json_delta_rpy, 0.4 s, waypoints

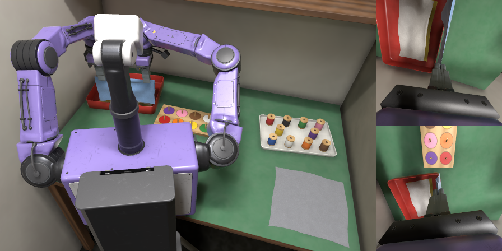R 519 -35 995, -1 0 -100, -98 20 1, 2. L 555 147 995, -1 0 -100, -98 20 1, 2. Base. Camera -455 -81 1699, 70 -9 -71, -12 -99 2

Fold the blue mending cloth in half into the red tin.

{"right": {"position": {"x": -0.5, "y": 0.4, "z": -0.2}, "grip": 0.00}, "left": {"position": {"x": 0.2, "y": -0.4, "z": -0.3}, "rotation": {"roll": -0.3, "pitch": 0.1, "yaw": 0.1}, "grip": 0.00}, "base": {"forward": -0.4, "left": 0.0, "turn_left": -0.1}}
